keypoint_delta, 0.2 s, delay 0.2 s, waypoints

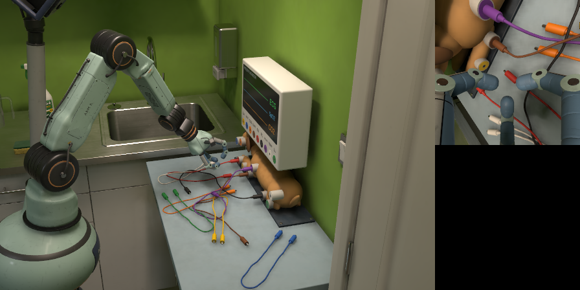R 4 804 1559, 65 75 13, -73 66 -16, 25, tips 0 -21 133, 18 10 133, -18 10 133. Camera 887, 0 43 90, 100 1 0

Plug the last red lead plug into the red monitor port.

R479525514492513498480513496t500500500i500500500m500500500
